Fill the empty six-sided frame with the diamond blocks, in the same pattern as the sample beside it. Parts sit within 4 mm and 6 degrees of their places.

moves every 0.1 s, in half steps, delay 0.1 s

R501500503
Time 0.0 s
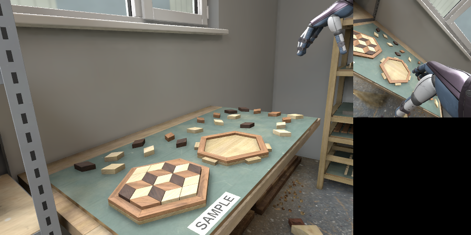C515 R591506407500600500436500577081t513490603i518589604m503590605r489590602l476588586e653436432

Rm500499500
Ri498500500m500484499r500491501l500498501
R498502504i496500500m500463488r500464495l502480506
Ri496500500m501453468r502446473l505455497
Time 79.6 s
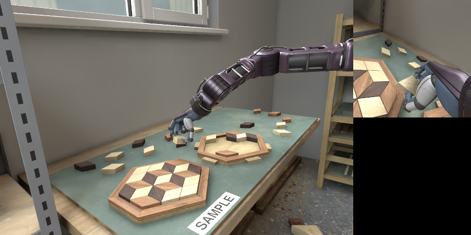C515 R497570426479596481430499572021t514516591i514561591m505538553r491535547l482535543e578513460

B484515442
B481518432
B480521426
B482521425
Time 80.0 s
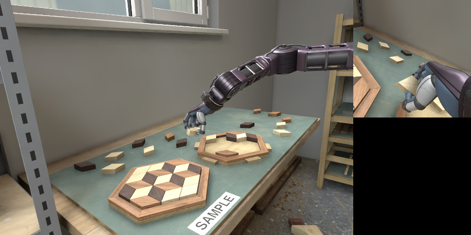C515 R511569442477596484442499581021t514516591i514561591m505538553r491535547l482535543e594514464

B482519429
B483517435
B486514447
B490511460
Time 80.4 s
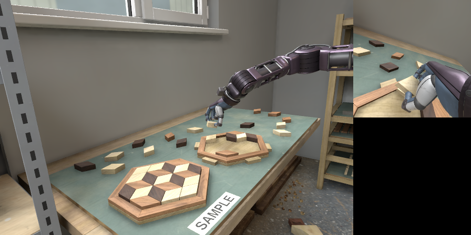C515 R531570464474596489460500592021t514516591i514561591m505538553r491535547l482535543e616514466

B493507475
hold
hold
hold
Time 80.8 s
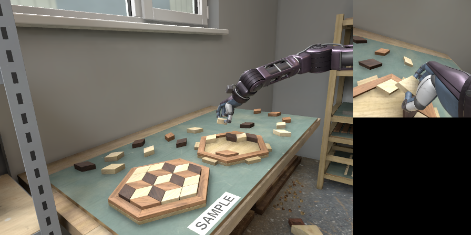C515 R540569470473596491468499595021t514516591i514561591m505538553r491535547l482535543e625514466

hold
hold
R500506496
R499518497
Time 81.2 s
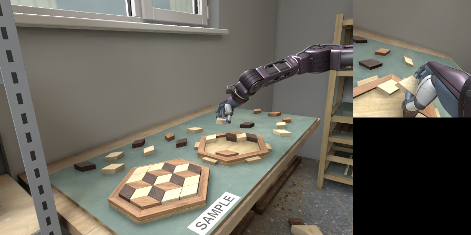C515 R539569471473596491468500595021t514516591i514561591m505538553r491535547l482535543e624514466

R499532497
R501538498
R502532496
R501520498
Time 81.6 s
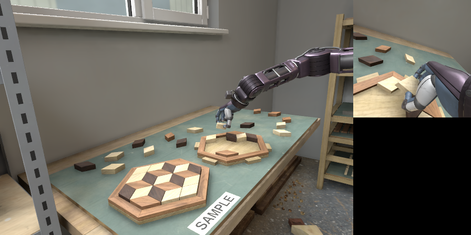C515 R539575470473596491468500595021t514516591i514561591m505538553r491535547l482535543e624518465

hold
hold
hold
hold
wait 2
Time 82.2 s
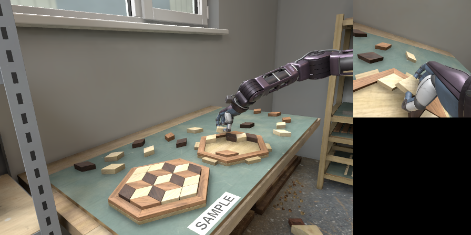C515 R539578471473596491468500595021t514516591i514561591m505538553r491535547l482535543e624519465

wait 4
R500498496
R498498495
hold
hold
hold
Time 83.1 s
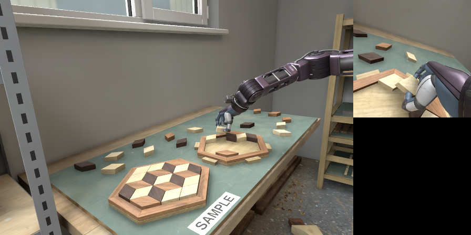C515 R539578470473596491468500595021t514516591i514561591m505538553r491535547l482535543e623519464

R499504497503502499500
R497508496
R497510496
R499510497
R504508502
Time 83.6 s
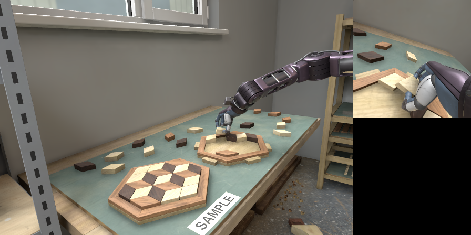C515 R538579470473596492468499595021t514516591i514561591m505538553r491535547l482535543e622520463

R507506503501500498500
R504504500504500491500
R499506497506500483500
R495508496509500476500
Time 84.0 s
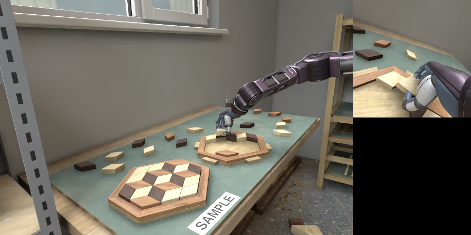C515 R539581471475597493468499595021t514516591i514561591m505538553r491535547l482535543e622521463

R495510496511500472500
R495512496510500474500
R497514496508500477500
R499512497
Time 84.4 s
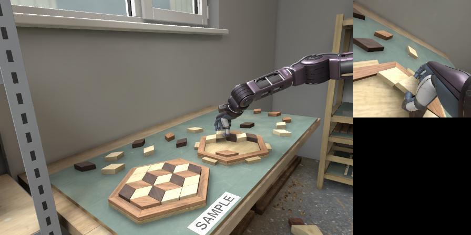C515 R539583471493600499468498595021t514516591i514561591m505538553r491535547l482535543e616522454

R499508497503500495500
hold
hold
hold
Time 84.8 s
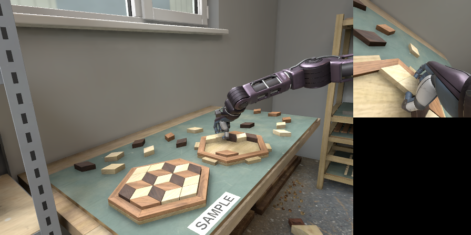C515 R538585471500600501468498595021t514516591i514561591m505538553r491535547l482535543e613524449

R500500500t500503500i500496499e504510500
Rt501500500i500499500
R501498498t500498500i500502500
R501494498t500496500i500504500
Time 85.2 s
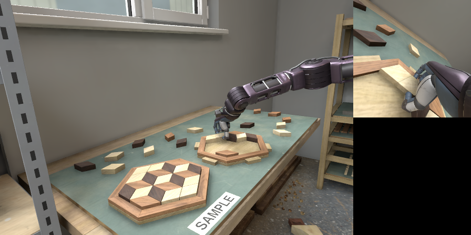C515 R538585471499600501468498595021t514516591i514562591m505538553r491535547l482535543e613526449

R501482498
R504468502
R515452511500498500500m500499504r500500501l500499503
R531444528500496500500t499501500m500500505r500499505e532456559
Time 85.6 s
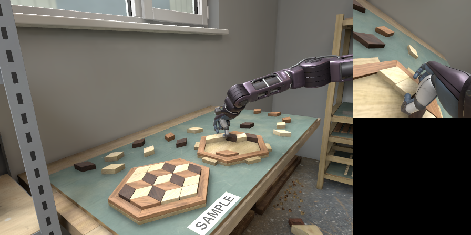C515 R539582471499600502468498595027t514512591i514565591m505538553r491535547l482535543e614524450

R558454554500494500500m500500505l501498503e555442584
R583470577500492500500m500500505l501499504e578436597
R599486589498490499500m500499504r500500502
R602494593498490499500r500500502e600466583
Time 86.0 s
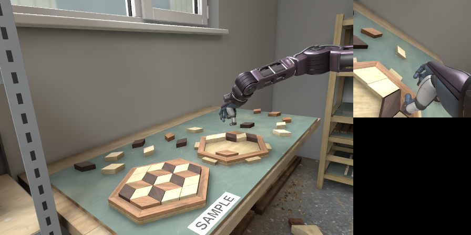C515 R549574481499600502464498593026t513513591i514566591m505537559r492534552l482533547e624513466

R600500592498490499500m500500502l500500502
R597498590498490499500r500500502
R597496590501490498500
R597498590501490498500
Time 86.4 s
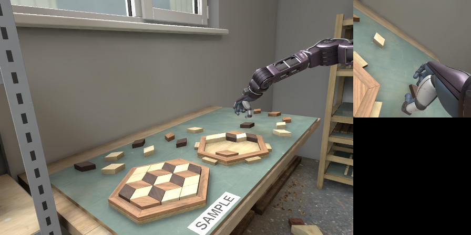C515 R569573500499600501458499591026t513513591i514566591m505537562r492534554l482533550e645509481

R598498591501490498500r500500501
R598498591500490500500
R598498591500492500500e590498516
R598498591500492500500
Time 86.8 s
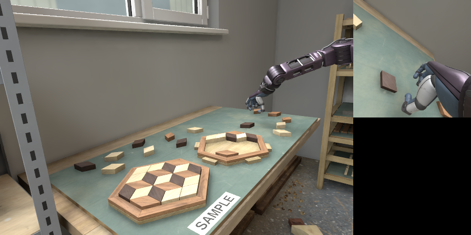C515 R589573519499600501451499587026t513513591i514566591m505537563r492534555l482533550e666510488

R598498591501490498500
R598500591501490498500
R596502587500490500500
R589508582500490500500
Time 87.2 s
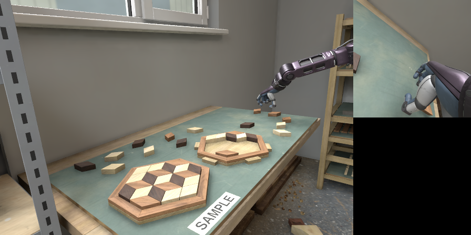C515 R609573538500600500446500584026t513513591i514566591m505537563r492534556l482533550e681510489

R572520567500492500500
R551530546501492498500
R526528524
R512520508
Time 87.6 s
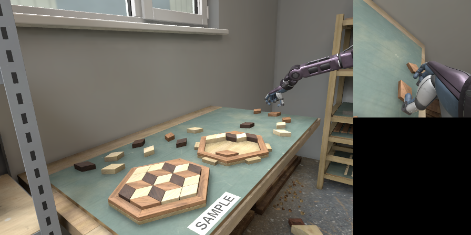C515 R624577552500600499441500580026t513513591i514566591m505537563r492534556l482533550e685515489

R503510499
hold
hold
hold
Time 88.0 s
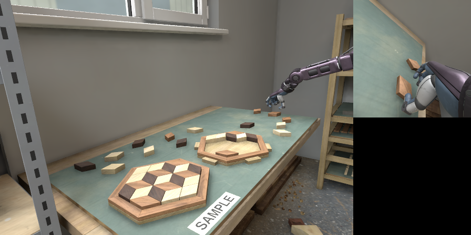C515 R626580553500600500440500580026t513513591i514566591m505537563r492534556l482533550e685516489

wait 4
R499498497
hold
hold
hold
R499506497502498501500
R500516500
R500526500500498500500
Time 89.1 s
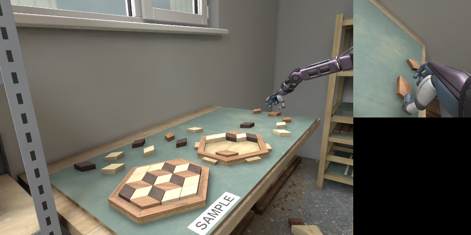C515 R625580553500600500439500580026t513513591i514566591m505537563r492534556l482533550e685517489

R500528500e485508499
R499524497e487506500
R499514497
hold
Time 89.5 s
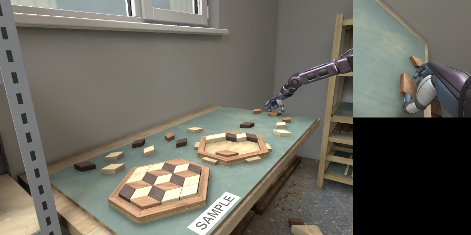C515 R625586554500600500439500579026t513513591i514566591m505537563r492534556l482533550e682518489

hold
hold
Rt501505499i500495500
hold
Ri500495500
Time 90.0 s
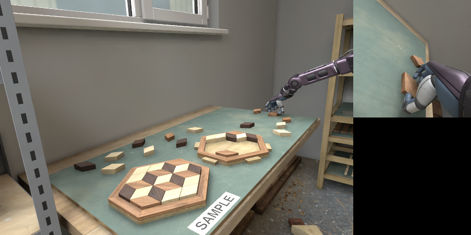C515 R625587554500600500439500579022t513515591i514563591m505537563r492534556l482533550e682519489

Rt500498500i500499500
Rt500501500i501497499m500500499r500500499l500500499
R501500498t500502500i501496499m500500497r500500497l500500498
R502492496t500503500i501495499
R502480496t500504499m500500497l501500498
R496460494t500505499i500494499m500500497r500500498l501500498
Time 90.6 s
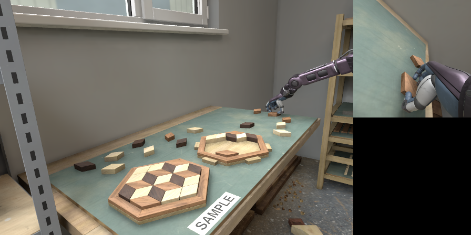C515 R625586553500600500439500579021t514516591i514561591m505537560r492534553l482533549e682519489

R489440486500502500500t500506498r500500498
R471434464499506502500t501507498i501492497m500500497r500500498l500500498
R446442437499508502500
R426462414499508502500t500508498i501491497m500500498r500500498l500500498
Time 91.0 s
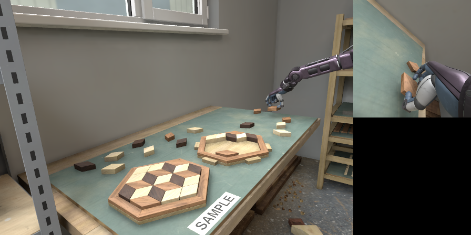C515 R623577551500600500440500580020t514516591i514561592m505537557r492534551l482533547e685514489

R415482404499508502500m500500498r500500498
R412494401499508502500e460488501
R414498402499510502500m500501498r500501498l500501499e447484499
R414498402499510502500
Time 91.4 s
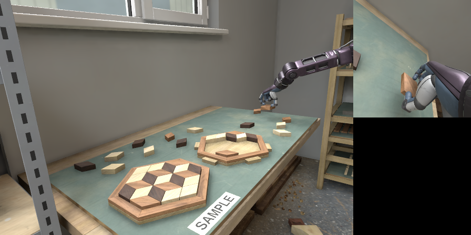C515 R607572533499600500445499583020t514516591i514561592m505537554r492534549l482533545e681510489

R414500402496510503500
R414500402496508503500
R414500402497508501500r500501499l500501499e421498485
R414498402499508502500e413496479
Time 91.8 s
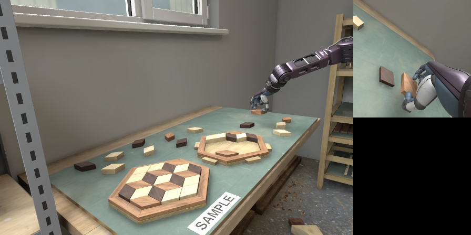C515 R589572514497600499451500587021t514516591i514561592m505538553r492535548l482534544e667509488

R414498402499510502500e407500471
R416498402499510502500e406502464
R416500402499508502500e402506456
R416500402499508502500e401504447
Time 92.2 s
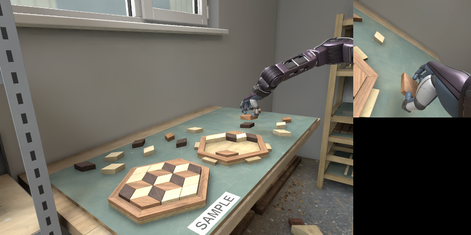C515 R572572494496600499456500590021t514516591i514561592m505538553r492535547l482535543e649508483

R416500402499508502500e403490434
R416500402498508504500e405482424
R420502407501508503500e409496417
R429506417501508503500e422512421
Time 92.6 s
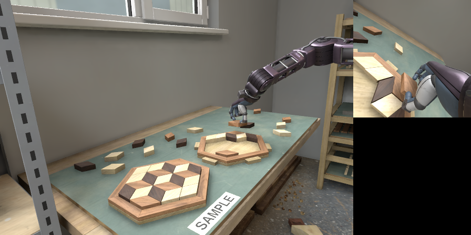C515 R554572475495600498462500592021t514516591i514561592m505538553r492535547l482535543e629507470

R445520434499508502500e441526432
R464524459499506502500e460524450
R483522479
R495512491
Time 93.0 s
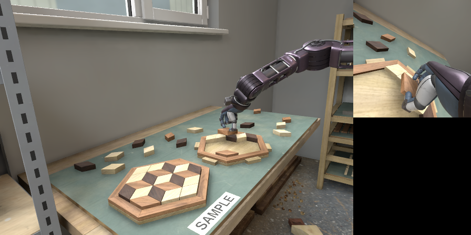C515 R542576461494600498467500594021t514516591i514561592m505538553r492535547l482535543e616511456

hold
hold
hold
R500498500500502500500
hold
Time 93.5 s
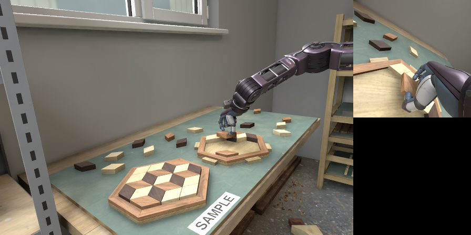C515 R541577461493600498467499594021t514516591i514561592m505538553r492535547l482535543e615512454

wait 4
R503500499
hold
hold
hold
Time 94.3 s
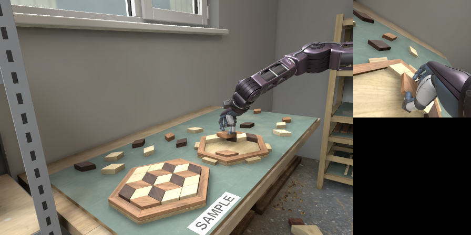C515 R542577461493600498468499595021t514516591i514561592m505538553r492535547l482535543e615512455

R500504500499498502500
R501508503
R502516501
R503520499
